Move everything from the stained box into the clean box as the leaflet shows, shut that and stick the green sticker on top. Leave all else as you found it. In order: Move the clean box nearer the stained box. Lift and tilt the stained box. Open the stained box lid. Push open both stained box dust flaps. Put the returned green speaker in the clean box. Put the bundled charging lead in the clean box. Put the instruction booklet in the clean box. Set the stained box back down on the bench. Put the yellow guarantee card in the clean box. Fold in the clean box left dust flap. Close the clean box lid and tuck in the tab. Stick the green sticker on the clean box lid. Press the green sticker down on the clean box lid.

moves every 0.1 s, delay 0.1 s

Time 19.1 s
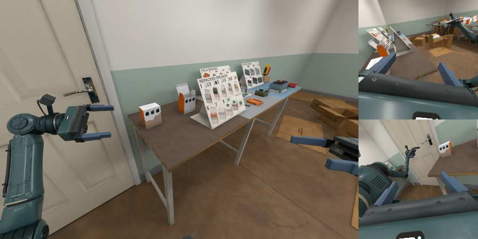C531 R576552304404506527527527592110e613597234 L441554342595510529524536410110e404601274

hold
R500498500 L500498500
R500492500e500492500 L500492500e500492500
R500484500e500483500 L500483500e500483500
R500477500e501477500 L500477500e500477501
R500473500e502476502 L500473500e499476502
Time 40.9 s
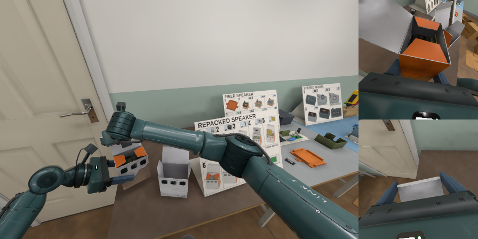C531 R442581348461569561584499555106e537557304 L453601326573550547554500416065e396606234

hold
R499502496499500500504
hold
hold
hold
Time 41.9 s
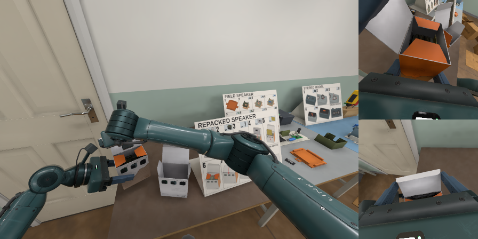C531 R447576340461570559583500555110e541556305 L453600326573550547554500416065e396606235

R516499479499500500460
R511501482499500500460
R508501484500500500460
R506501487500500499460
R503501493500501500460
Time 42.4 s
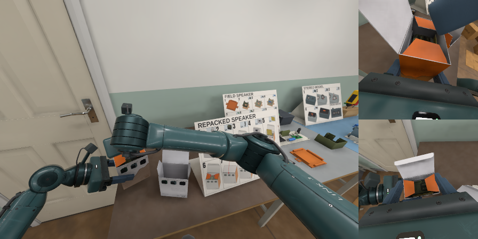C531 R455575329461571559583500556077e548557306 L453600326573550547554500416065e396606235

R501500498500500500460
R500500500500500500460
R500500500500500500460
R500500500500500500467
hold
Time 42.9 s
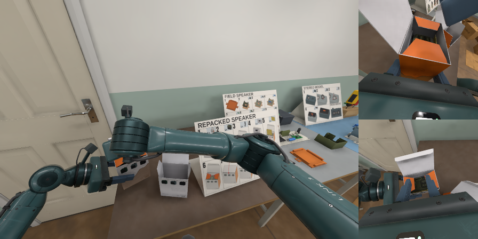C531 R456575327461571559583500555032e548557306 L453600326573550547554500416065e396606235

hold
hold
R496512506499499501500
R492523512499499502500
R494525510
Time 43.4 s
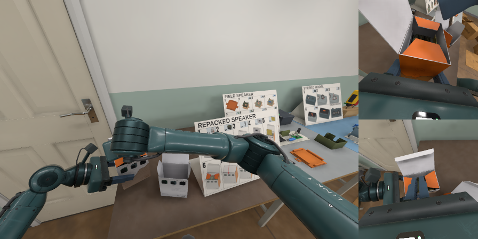C531 R455576328460571558583501556007e548558306 L453600326573550547554500416065e396606235

R497519503500500501512
R500510500
R501502500500500500512
R500498500
R500496500500500500511
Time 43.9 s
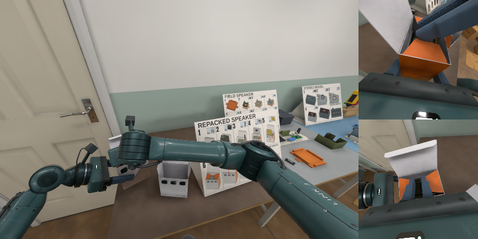C531 R453585330459571558583502556018e549563305 L453601326573550547554500416065e396606235

R500494499
R500495499499499499521
R500496499499499499500
R499496498499499500528
R499494498
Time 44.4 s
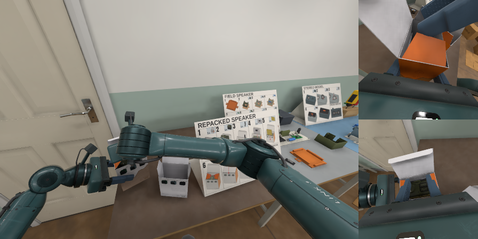C531 R454581331459571558583502556042e549561305 L453601326573550547554499416065e396606235

R499495498499500500540
R499497500500500500540
R500500500500500500540
R500503500
R501504501
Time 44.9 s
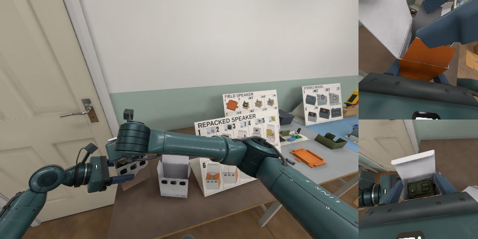C531 R453579330459571558583502556087e548560305 L453600326573550547554500416065e396606235

R503505503
R506502504500500500460
R503486501500500500460
R499471498500498500460 L499499499500501501500
R497474496498488501460 L495496498498506506500
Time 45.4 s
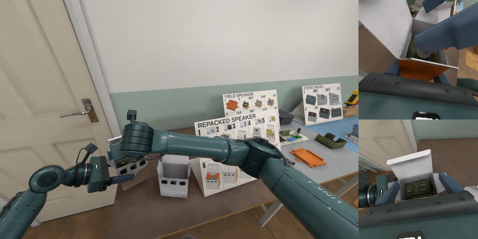C531 R455579331459571557583502556097e550560306 L453600326573550547554500416065e396606235

R498487495497478502460 L492493497497511511500
R499494495497473504460 L490491497496514513500
R499495493498472504463 L490490496495514513500
R499495493500472505500 L490489496496515513500
R499494493502472506500 L490489497496515514500
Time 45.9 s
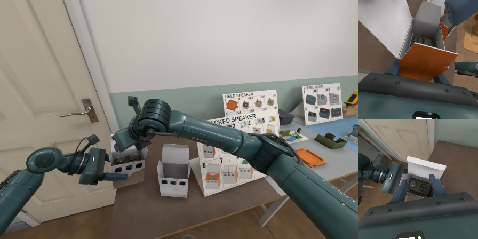C531 R454571328439571535557508582052e558559306 L450597324570566530537503407065e386596247

R500494494504473506500 L490489498496514514500e491477533
R501494493506473506500 L490489499496514513500
R501494493507474506500 L491489499495514512500e496477531
R501495494508476505500 L492489499496512512500e494472527
R501497496506484503500 L495492499498508508500e495480516
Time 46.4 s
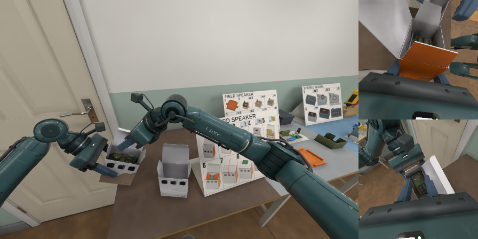C531 R454568325421561505510505599033e564564305 L444592323555583506510501400065e381584264

Le498492505
hold
R500500500500500500500 L500499500500500500500
hold
hold
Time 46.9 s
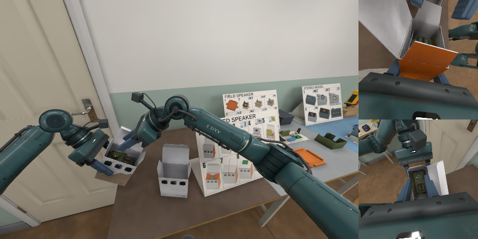C531 R454567324419559496495500600033e564565304 L443591323549587501503499400065e380579268

R490510499
R480520497500500499500
R479522497500500498500
R485517499
R489514499 L500499500
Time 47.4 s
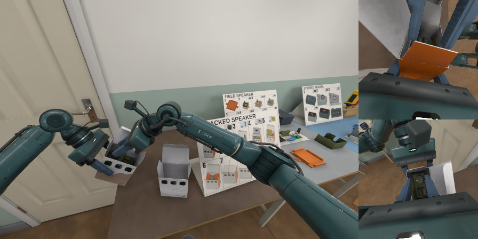C531 R448573323420560496495500600033e559567304 L443591323549587501503499400065e380579268

R492513499
R495508499
hold
hold
R499501499500500500467
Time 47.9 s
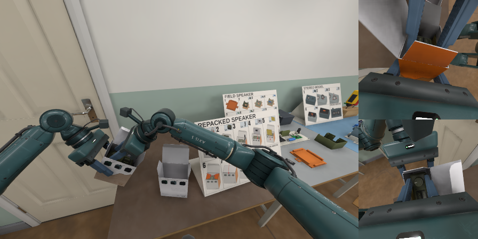C531 R444578323421561497496499600033e556569303 L443591323548587500503499400065e380578268

hold
R499501499499499500500
hold
hold
hold
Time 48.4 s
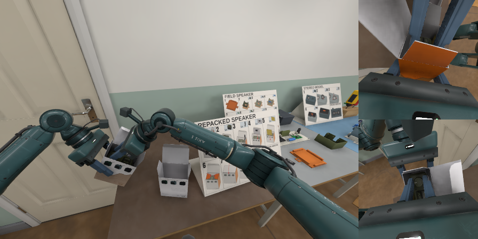C531 R444578323421561497496499600024e556568304 L443591323549587500503499400065e380578268

R501495498
R504488498
R509480500
R514474501
R517471501
R517471500
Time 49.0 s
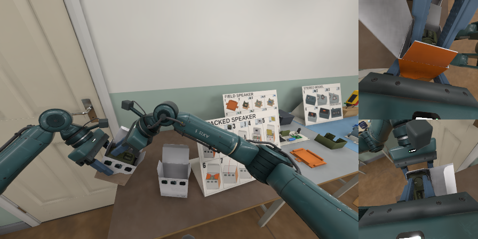C531 R448571323421561496495500600024e558565305 L443590323549587501503499400065e380578268

R516472501
R516472500
R517471501
R518469500
R521468500500500499500
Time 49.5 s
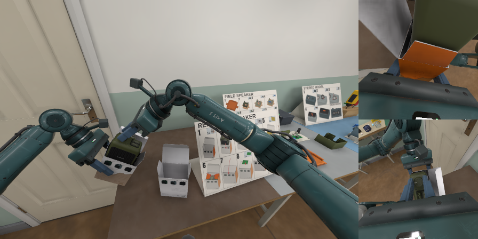C531 R457556323421561496495500600024e564558306 L443590323549587501503499400065e380579268

R524468500500501497500
R527479501500503491500
R528490500500504485500
R527499499500504482500
R526503499500504482500
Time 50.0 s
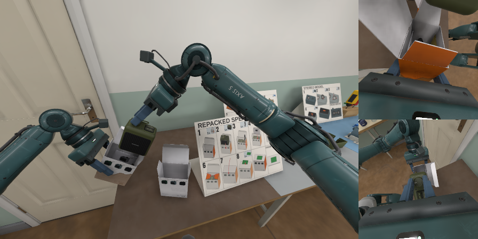C531 R470544323429571499499501600024e570545307 L443590323549587501503499400065e380579268

R526506499500505482500
R527508499500505482500
R525517498500504484500e503494499
R522527498499503487500
R516535499499502492500
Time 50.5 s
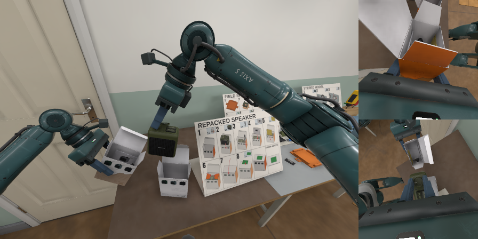C531 R484548323456590503507500600024e572536306 L443590323549587501503499400065e380578268

R509535500
R504523500
R501509500
hold
R500499500
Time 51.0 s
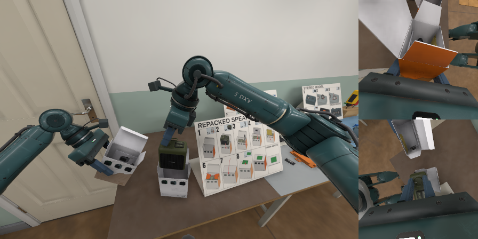C531 R489562322462593503509500600024e576543305 L443590323549587501503499400065e380578268

hold
hold
R499513501500499499500
R499527502500498499500
R499534502500498500500
R500531501
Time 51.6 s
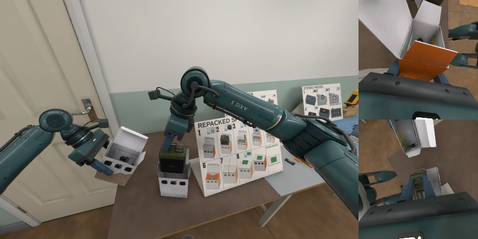C531 R488570323463593502507500600024e576546305 L443590323549587501503499400065e380578268

R499530500
R499530500
R499533500
R498535500
R498536500
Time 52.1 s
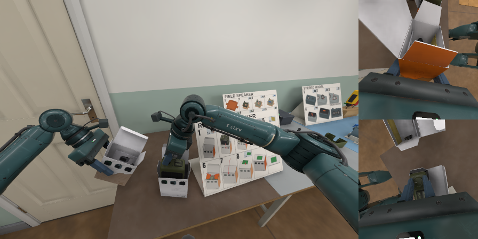C531 R488587323463593502506500600024e578555304 L443590323549587501503499400065e380578268

R498534500
R499527500
R499520500500500500510
R500510500500500500508
hold
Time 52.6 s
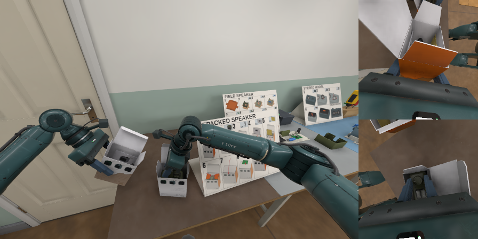C531 R487602323462593502506500600034e579563302 L443590323549587501503499400065e380578268

R500500500
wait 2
R501485499
R501470499
R499462499
R496463499500500501478
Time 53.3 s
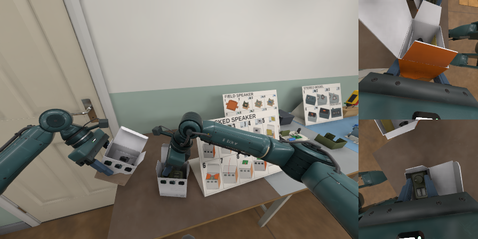C531 R487596323462593502506500600032e579561302 L443590323549587501503499400065e380579268

R485465499500498503500
R474468499500496504500
R466475498500495505500
R462482498500495507500
R460492499500495507500
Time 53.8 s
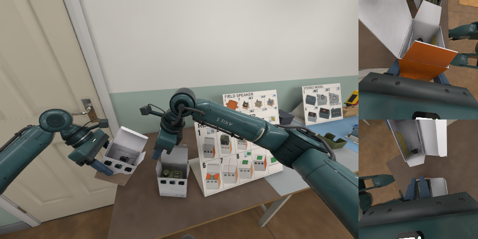C531 R477579323458591501502500600010e570553306 L443590323549587501503499400065e380579268

R462498499500496507500
R476501499500497505500
R490500500
hold
R500500500
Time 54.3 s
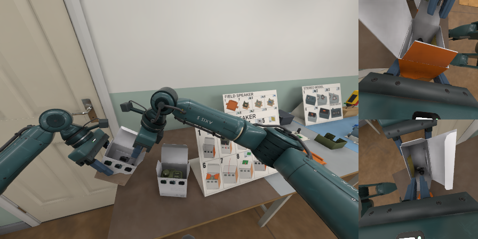C531 R462577322449586497495500600010e559553307 L443590323549587501503499400065e380578268

hold
hold
hold
R493513497500500501490
R487525495500501501500
R486526495
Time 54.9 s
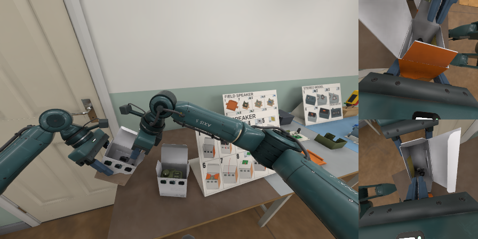C531 R460580321448586497495500600000e559554307 L443590323549587501503499400065e380578268

R489520497
R490517499500500501500
R490516500500500501525
R494510503500500500500
R498503506
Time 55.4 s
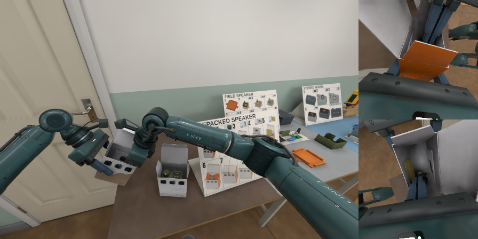C531 R455590321448585498496500600006e555560306 L443590323549587501503499400065e380578268

R500499507
R501499507
R505500505
R509503503
R505507501
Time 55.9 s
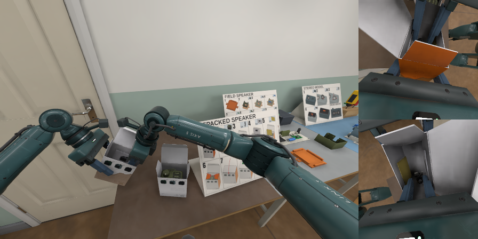C531 R456591324448585498496500600025e555560306 L443590323549587501503499400065e380578268

R498509500
R494511500
R494510500
R497506500
hold
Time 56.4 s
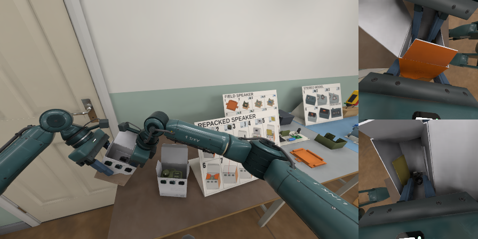C531 R455595324448585498496500600025e555562305 L443591323549587501503499400065e380579268

hold
R500501500500500500491
hold
hold
hold
hold
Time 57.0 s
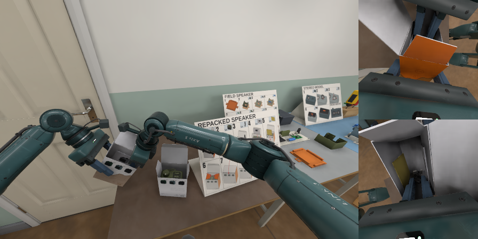C531 R455595324448585498496500600017e554562305 L443591323548588501503499400065e380578268

hold
R500501499500500500509
hold
R500501500
hold
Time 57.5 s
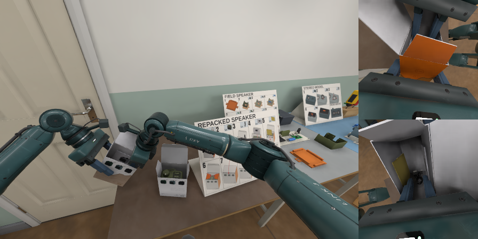C531 R455595324448585498496500600026e555563305 L443590323549587501503499400065e380579268

R500500500500500502500
R500500500499501506500
R499502500499501507500
R498504500
R497504500
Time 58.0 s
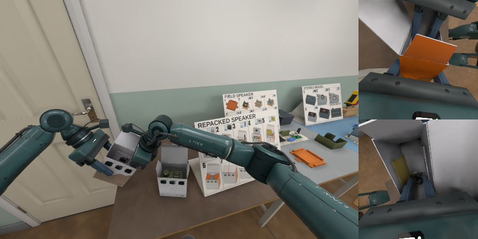C531 R454596324441581498497501600026e557565305 L443591323549587500503499400065e380579268

hold
hold
hold
R500501500500500500491
hold
hold
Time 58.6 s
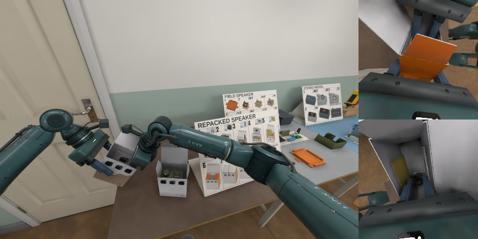C531 R453596324442581498497501600023e556566304 L443591323549587500502499400065e380579268

hold
hold
R500501499500500500490
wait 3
R508490500
R517477501
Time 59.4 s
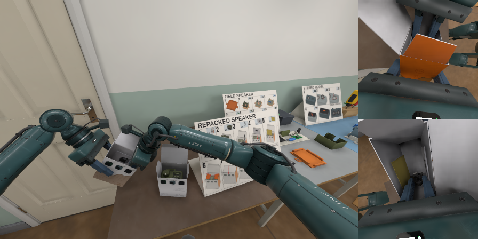C531 R453597324441581498497500600022e557566304 L443591323549587500502499400065e380578268

R525465502
R529459502
R530456501
R531455501
R533456501500500498500
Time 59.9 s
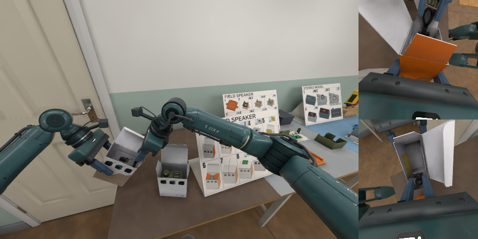C531 R466579324442581498497500600022e567558306 L443590323549587501503499400065e380578268

R535460500500501494500e516476500
R536474499500502486500
R535490497499503479500
R534500497499503475500
R534504496500503474500
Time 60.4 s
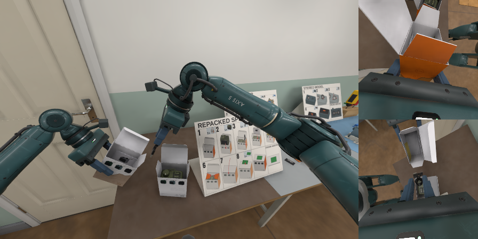C531 R484563324457590499500501600022e574545306 L443590323549587501503499400065e380578268

R535509496500504474500e498469498
R534515496500504476500e502468496
R526526498500502484500e507482496
R517534499500501492500e509501498
R509525500
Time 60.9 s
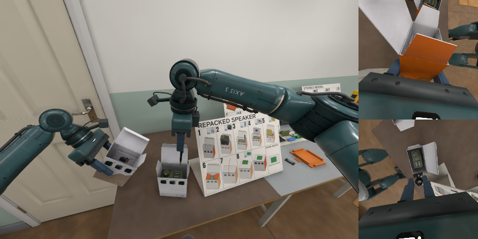C531 R502570322497600500506500600022e575531305 L443590323549587501503499400065e380579268

R503510500
hold
hold
hold
R499515500
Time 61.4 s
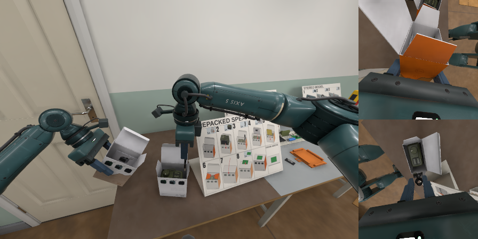C531 R504576322500600500507500600022e576533304 L443590323549587501503499400065e380578268

R498530500
R499534500500501500500
R501530500
R501529500
R500531501
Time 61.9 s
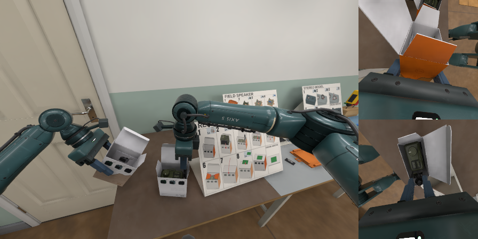C531 R504591322500600500508500600022e577539305 L443590323549587501503499400065e380578268

R500532501
R500530500500500500510
R500519500500500500506
hold
hold
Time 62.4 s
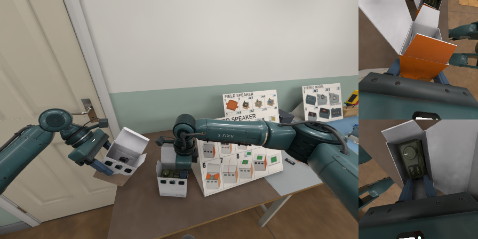C531 R504604322500600500508500600028e577547305 L443590323549587501503499400065e380578268

hold
hold
hold
hold
R499483500
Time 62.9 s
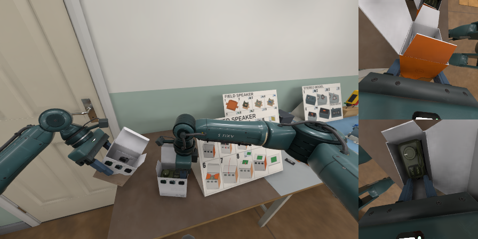C531 R504604322500600500508500600028e577547305 L443590323549587501503499400065e380578268

R497465500
R495457499
R491459498501499503471 L500500500500500499500
R479461498503499509500 L502499503504501496500
R466462498505498514500 L503497506508503493500
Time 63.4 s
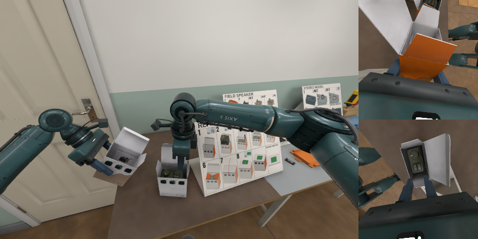C531 R501586322496600501507499600028e576539305 L443590323550586501502500400065e380579268

R457465497506497518500 L503496506509504492500
R452469498506497521500 L503497506508503492500
R449477497507497523500 L503499504505502495500
R447486497508497524500 L501500501
R447494497508497525500
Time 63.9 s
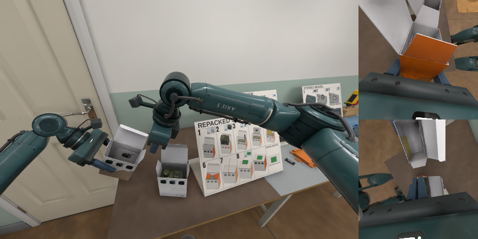C531 R476570321462592512504489599000e570537306 L445589326560579508498512401065e380581264

R449501498508498523500 L500500500501500499500
R459517501511501512500 L501500503505502497500
R470534506514505501500 L502501505509504495500
R477543512516507495500 L503501506512505494500
R482541515516507494500 L503500506513505493500
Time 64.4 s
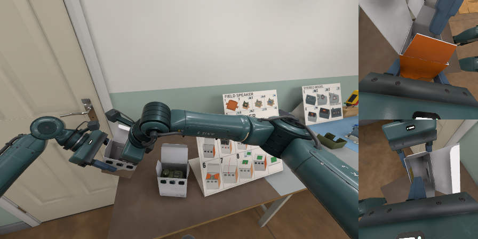C531 R454578322444577529509470595000e561545308 L445589327565575513495521402065e380583262

R491526513518507491500 L504500507515505491500
R500510509519506488500 L505500508517505489500
R505501507520506487500 L506499508519505488500
R505499506519506488500 L506498508518505488500
R503499503512504493500 L504499505511503492500
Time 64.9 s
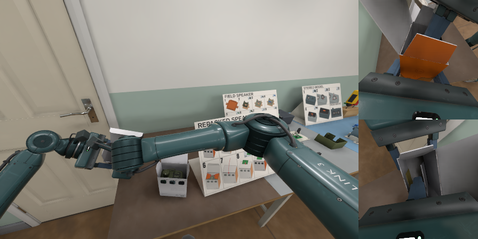C531 R452587327463571560510439578000e548543307 L448589331579555526493551414065e384592254

hold
R501500501501500499500
R500500500498499500500 L499500499498499501500
R498501497490496505500 L497501496490496506500
R497502494481492510500 L495502492482493511500
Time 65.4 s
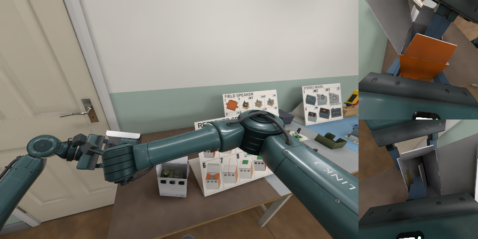C531 R452587328466569564508435575000e544541307 L448589332581551528494554416065e387596252

R497502493477490513500 L494501489478491513500
R496500493477490514500 L493501488477491513500
R496499492477490514500 L493499488476491513500
R496498492476490513500 L494498488476491513500
R497497492476490513500 L495496489477491513500e501484526
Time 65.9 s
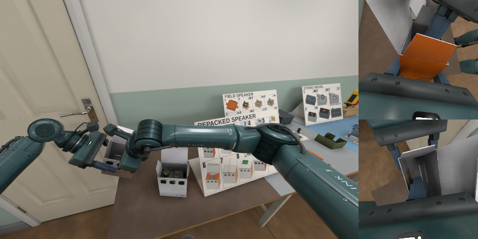C531 R450587324440576524505473596000e557550307 L445589326561578512501515401065e379582260

R499495493478490513500 L495495490479491512500e503485525
R509487496484492511500 L497497493486494508500e501488516
R517480501490494508510 Le499494505
R516485506492495506500
R509494510493495505500
